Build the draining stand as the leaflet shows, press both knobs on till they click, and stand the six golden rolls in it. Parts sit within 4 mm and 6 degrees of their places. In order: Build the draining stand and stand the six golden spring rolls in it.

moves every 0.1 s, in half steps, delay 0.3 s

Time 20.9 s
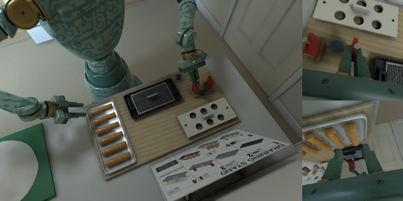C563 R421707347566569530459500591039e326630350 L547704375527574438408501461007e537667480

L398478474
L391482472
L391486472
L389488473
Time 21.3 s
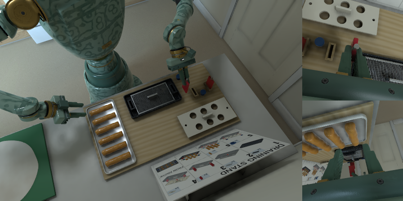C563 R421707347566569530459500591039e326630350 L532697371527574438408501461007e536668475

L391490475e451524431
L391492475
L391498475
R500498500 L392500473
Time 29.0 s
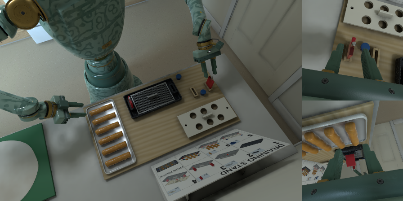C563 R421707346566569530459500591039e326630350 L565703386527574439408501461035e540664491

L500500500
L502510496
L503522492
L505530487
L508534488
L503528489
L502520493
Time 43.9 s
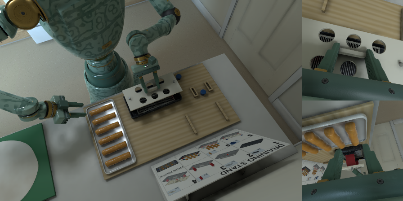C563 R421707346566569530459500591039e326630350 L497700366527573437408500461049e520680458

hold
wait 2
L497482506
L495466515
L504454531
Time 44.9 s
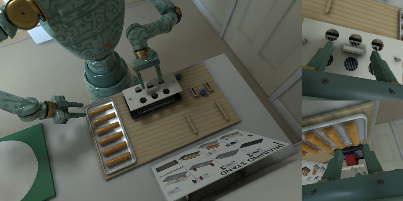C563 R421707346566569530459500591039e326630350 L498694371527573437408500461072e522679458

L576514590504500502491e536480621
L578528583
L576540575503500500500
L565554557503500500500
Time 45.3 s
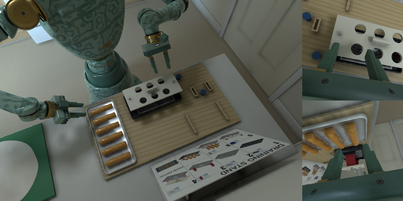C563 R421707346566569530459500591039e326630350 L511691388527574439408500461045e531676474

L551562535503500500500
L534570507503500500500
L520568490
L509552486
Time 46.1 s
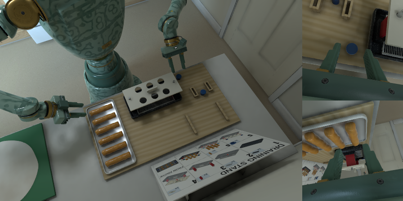C563 R421707346566569530459500591039e326630350 L529712400526577441408501461045e533673502

L499498501
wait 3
L502510496
L503522492
L502532487
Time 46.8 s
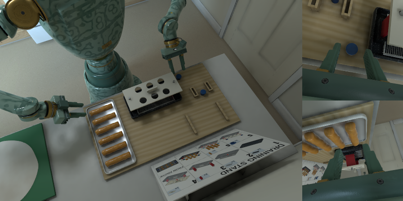C563 R421707346566569530459500591039e326630350 L529713399526576441408501461045e532674501

L504534486
L505528490
L503520494
hold
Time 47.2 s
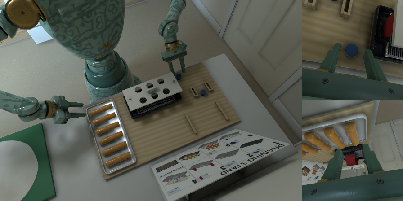C563 R421707346566569530459500591039e326630350 L530717398526577441408501461045e531676500

L500502500
hold
L500500500501500501460
L500500500501500501460
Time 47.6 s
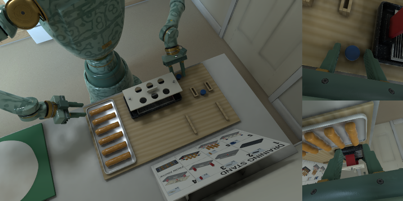C563 R421707346566569530459500591039e326630350 L530722396526577441408501461045e530678499

L500498500500500500466
hold
hold
hold
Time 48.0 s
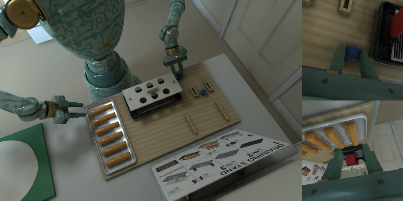C563 R421707346566569530459500591039e326630350 L530722396525577441408501461026e530677498

L499486501
L500466500
L500436500
L500410500e522476491
L493398495500504500500
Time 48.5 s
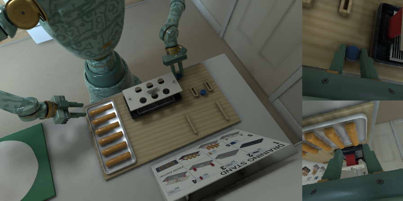C563 R421707346566569530459500591039e326630350 L530720396525577441408501461026e530677498

L482396486500506500500
L465404473500508500500
L444416459501510501500
L427434450500510500500
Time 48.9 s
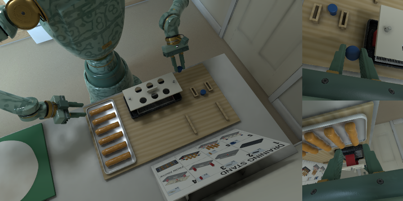C563 R421707347566569530459500591039e326630350 L529702395525577441407501463026e535672497

L419448444500508500500
L414462440500508500500e478502396
L412474439500510500500e470504398
L410486439500510500500e461504403
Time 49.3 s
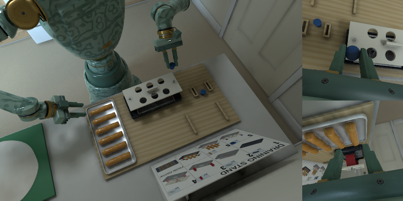C563 R421707346566569530459500591039e326630350 L517686387521577439405501468026e537668482

L408492437500508500500e456502407
L408500437499508501500e450504415
L410512439499510501500e444508426
L414524443500510500500e441514438
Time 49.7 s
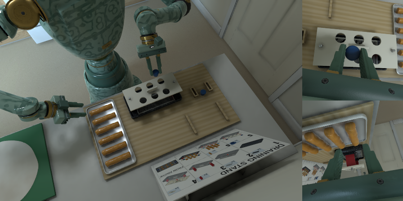C563 R421707346566569530459500591039e326630350 L499682373517577439403501474026e532668461

L419534446500508500500
L436542459497508500500
L455546471497506500500
L477540486499504501500
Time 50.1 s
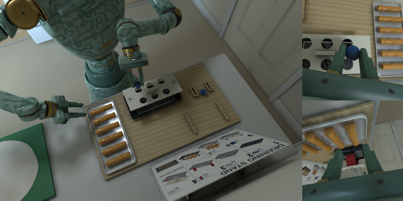C563 R421707346566570530459500591039e326630350 L481685360513577438402501480026e520670444

L492528494
L500514500
hold
hold
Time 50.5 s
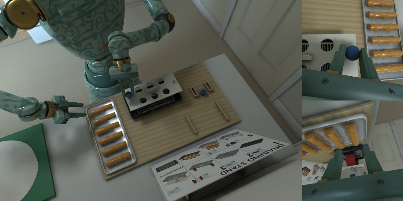C563 R421707346566569530459500591039e326630350 L472694355511577437401501484026e512673439

L499500501
hold
hold
hold
L501504501
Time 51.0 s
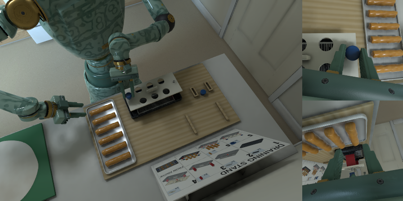C563 R421707346566569530459500591039e326630350 L472695355511577437401501484026e512674440

L503510503500502500500
L503512503
L501512501
L500510500
L500510500
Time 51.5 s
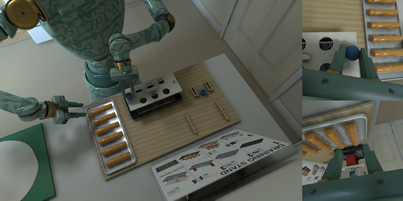C563 R421707346566569530459500591039e326630350 L473697355510577437401501485026e513674441

hold
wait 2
L500502500
L500496500
L501488499
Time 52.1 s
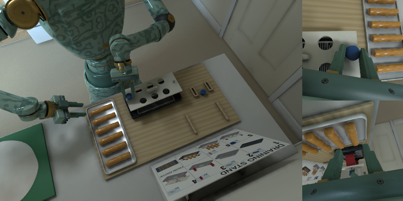C563 R421707347566569529459500591039e326630350 L472697355510576436401501485026e513675441

L500484500
hold
L500496500
hold
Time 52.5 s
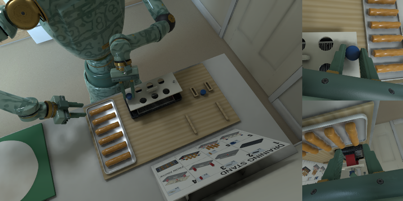C563 R421707346566569530459500591039e326630350 L473696355510577437401501485026e513674441

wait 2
L500504503
L498508504
L498510504
L499510501
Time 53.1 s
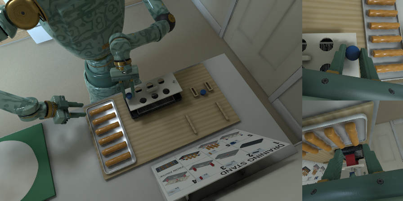C563 R421707346566569530459500591039e326630350 L473695355510577437401501485026e513674440

L500510500
L500508500
hold
hold
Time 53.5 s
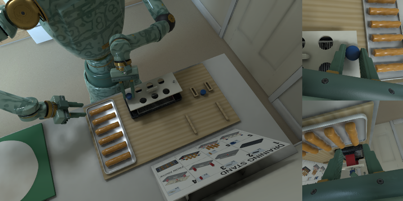C563 R421707346566569530459500591039e326630350 L472698355510577437401501485026e513675441

hold
L500504500
L500508500
L501510501
L501510501
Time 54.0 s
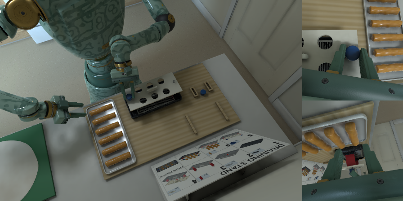C563 R421707346566569530459500591039e326630350 L472699355510577437401501485026e513675441

L500514500
L500516500
hold
hold
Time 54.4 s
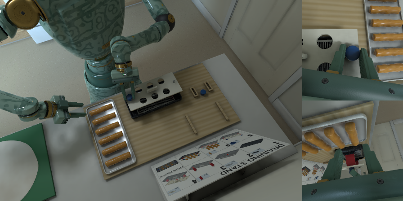C563 R421707347566569529459500591039e326630350 L473700355510576436401501485026e513675442

L500508500
L500502500
L500496500
L500492500
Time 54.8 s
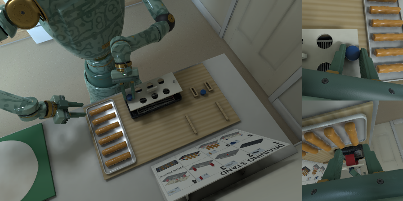C563 R421707347566569529459500591039e326630350 L472700355510576436401501485026e513676442

L500490500
hold
hold
hold
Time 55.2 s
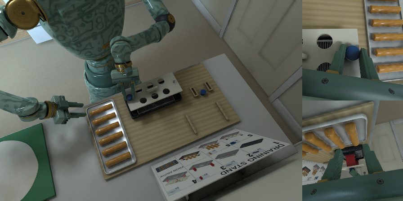C563 R421707346566569530459500591039e326630350 L473700355510577437401501485026e513675442

L499502501
L499506501
L501506501
L501502501
hold
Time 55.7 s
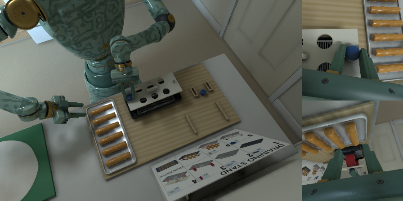C563 R421707346566569530459500591039e326630350 L472699355510577437401501485026e513675441

hold
L499500501500500500518
hold
hold
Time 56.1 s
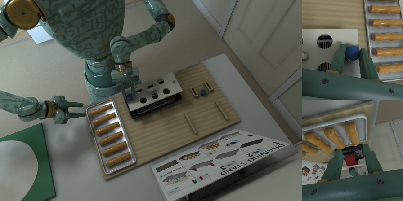C563 R421707346566569530459500591039e326630350 L473700355510577437401501485026e513675442

L500498500
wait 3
L498486507
L501472513500498500500
L510462518501494499500e501496499
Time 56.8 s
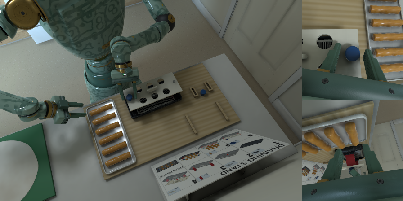C563 R421707346566569530459500591039e326630350 L473700355510577437401501485044e513675442

L525464518503486500500
L553472520503474503500
L584482521504462504500
L604492522505454506500
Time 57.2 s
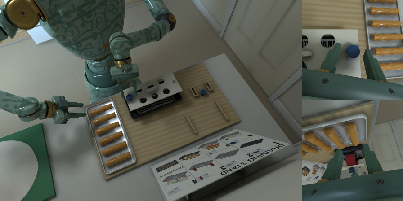C563 R421707346566569530459500591039e326630350 L473695357512577437401501483044e513674442

L611498521505450506500
L612502520505450506500
L612506520505450506500e516498518
L612510520505450506500e513500515
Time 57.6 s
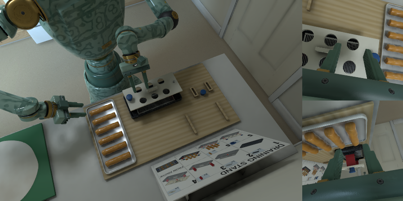C563 R421707346566569530459500591039e326630350 L492691362526579445411498455044e519673446

L611516521504450504500
L609518520504450504500
L607522519505450506500
L604526519505450506500
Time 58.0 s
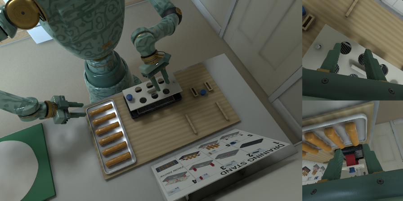C563 R421707346566569530459500591039e326630350 L515692366539583460433496426044e522672449

L601532519505450506500
L595542519505450506500
L587550518504452504500
L567554515504458504500
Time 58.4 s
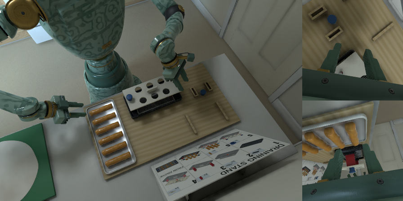C563 R421707346566569529459500591039e326630350 L538697370547586479464497407044e524670449

L548552511503466503500
L527540506501478501500
L511526503501486499500
L501512501
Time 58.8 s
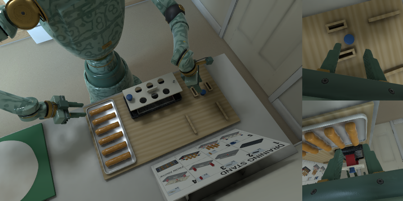C563 R421707346566569529459500591039e326630350 L555708374547588497496499400044e523668445

hold
hold
hold
hold
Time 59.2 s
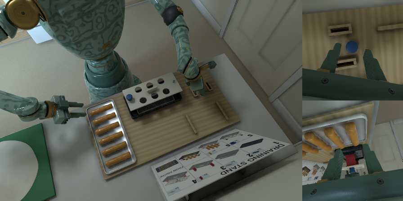C563 R421707346566569530459500591039e326630350 L558713374547588502506500400044e521668444

L503510500
L508524500499500501500
L511534501
L511536501
L507528499500500500500
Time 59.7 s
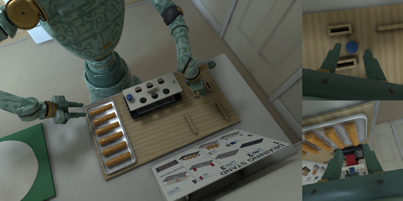C563 R421707346566569530459500591039e326630350 L558714374548588502505500400044e521668444

L504518502
L501508501
hold
L500500500
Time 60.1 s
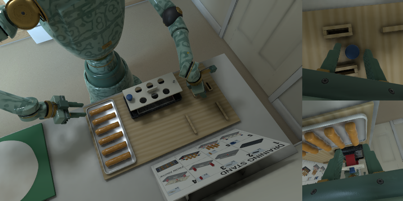C563 R421707346566569530459500591039e326630350 L560721374547588502505500400044e520668443

L500500500500500500460
L500498500500500500460
L500498500500500500467
hold
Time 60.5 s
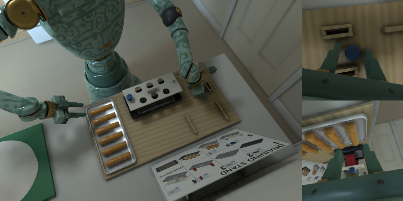C563 R421707346566569530459500591039e326630350 L561722374547588502505500400044e520669443

hold
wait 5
L499482501500502500500
L494466500500506500500
L484452501500522500500
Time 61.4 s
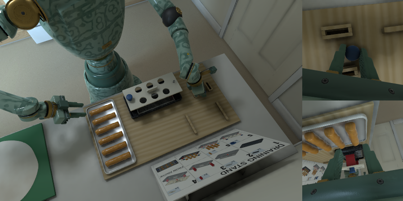C563 R421707346566569530459500591039e326630350 L561722374547588502505500400026e520668443

L472448501500540500500
L459448502500550500500
L452452503501552501500
L447454504501552501500
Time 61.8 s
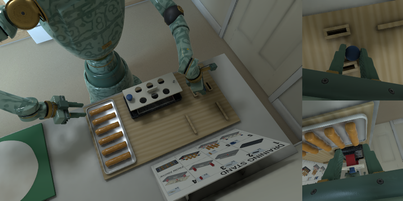C563 R421707346566569530459500591039e326630350 L558715374547588497494500400026e522669446

L445456504501552501500
L442460504500552500500
L440462503500554500500
L437464505501554501500
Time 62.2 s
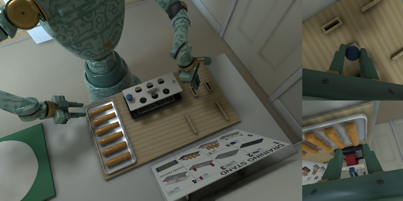C563 R421707346566569530459500591039e326630350 L548705375543588480458500409026e527670454

L436466507501552501500
L435474505501550501500
L437482505501548501500
L453496505499538501500
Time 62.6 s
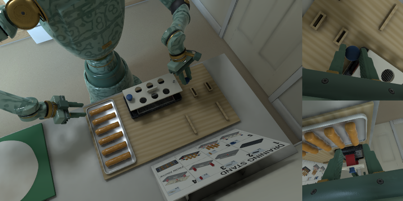C563 R421707346566569530459500591039e326630350 L535697376533588467427501432026e531670460

L470508503499526501500
L486508502
hold
hold
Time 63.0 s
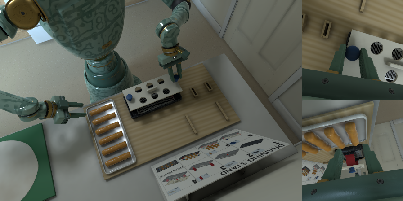C563 R421707346566569530459500591039e326630350 L524694377521589459410501457026e532670463

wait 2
L500504500
L499510501500502500500
L499512501
L500510500500500500500
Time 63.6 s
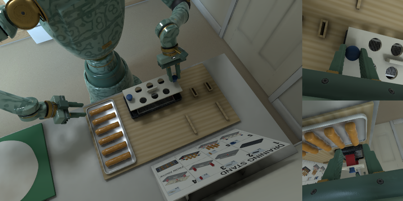C563 R421707346566569530459500591039e326630350 L523695377519589458409501459026e532671464

L500508500
L500510500
hold
L501510501
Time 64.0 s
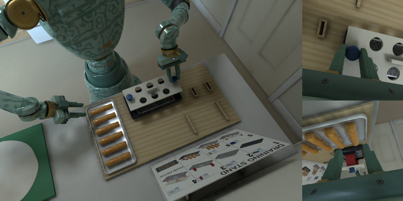C563 R421707346566569530459500591039e326630350 L522697377519589458408501460026e531671464

hold
hold
hold
hold
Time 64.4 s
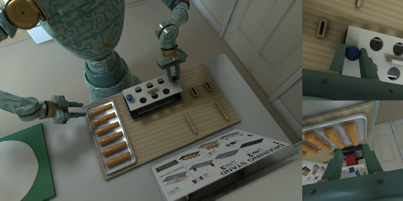C563 R421707347566569530459500591039e326630350 L522698377519589458408501460026e531672465

L500502500
L500508500
L500512500
L499512501
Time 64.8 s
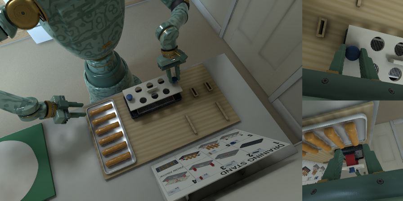C563 R421707346566569530459500591039e326630350 L523699377519589458408501460026e531672465

L500514500
L500516500
hold
hold
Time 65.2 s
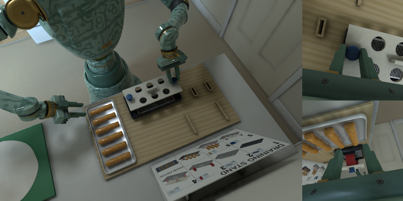C563 R421707347566569529459500591039e326630350 L522700377519588458408501460026e531673465

L501508499
L500502500
L500496500
L500492500
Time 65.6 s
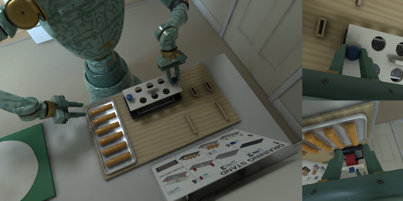C563 R421707347566569530459500591039e326630350 L522700377520588458408501460026e531673465

L500492500
hold
L500496500
hold
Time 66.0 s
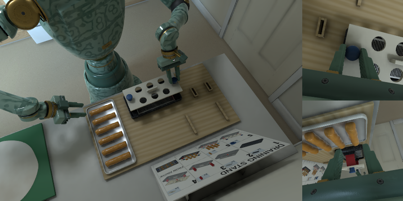C563 R421707346566569530459500591039e326630350 L523699377519589458408501460026e531672465

hold
hold
L499502501
L499506501
L500506500
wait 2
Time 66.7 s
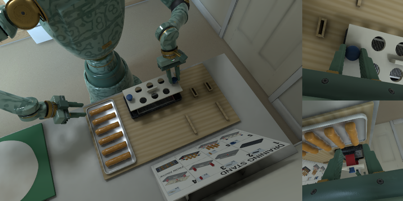C563 R421707346566569530459500591039e326630350 L522699377519589458408501460026e531672465

L500500500500500500518
hold
hold
hold
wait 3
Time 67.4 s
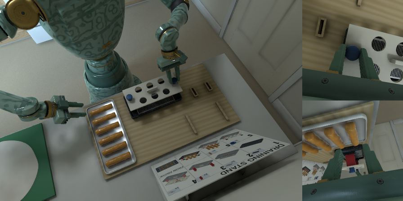C563 R421707346566569530459500591039e326630350 L523700377519589458408501460038e531672465

hold
L497484506
L498470510
L510456518
L524452527
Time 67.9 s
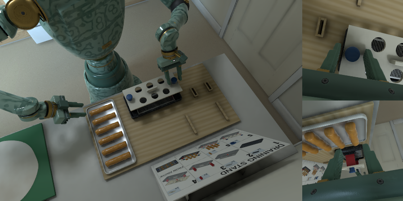C563 R421707346566569530459500591039e326630350 L522700377519589458408501460044e531672465

L549458539
L571468549
L587478554e522484563
L592486557e517488566
